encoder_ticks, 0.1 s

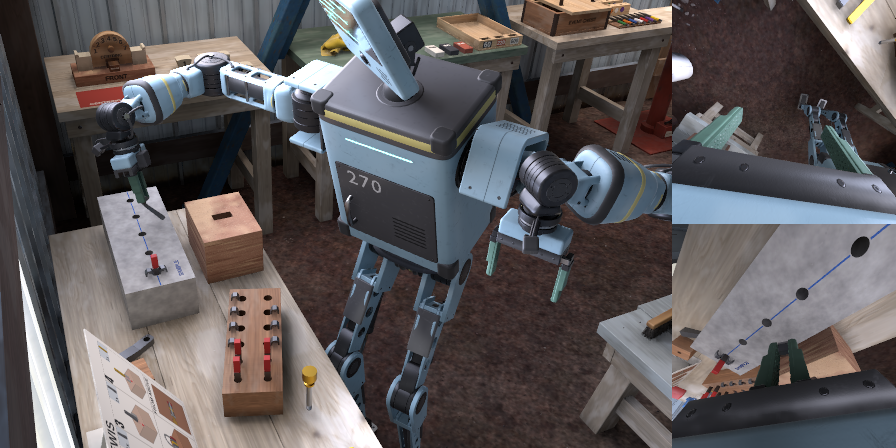R joints 101 95 -87 96 -73 85 -122, 351 -551 194, 2 30 -96, -85 -49 -17, 13. L joints 34 101 11 128 -65 103 -139, 290 405 361, 0 0 -100, 0 -100 0, 110. Torso joints 471. Base. Camera 1240 649 1095, -68 -47 -56, -58 81 3
3196,3131,1059,3138,1223,3013,661,13,2429,3198,2169,3507,1313,3225,464,110,471,0,0,2048

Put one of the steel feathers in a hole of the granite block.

3199,3180,1075,3200,1152,2986,637,0,2430,3197,2168,3507,1313,3226,464,110,472,0,0,2048
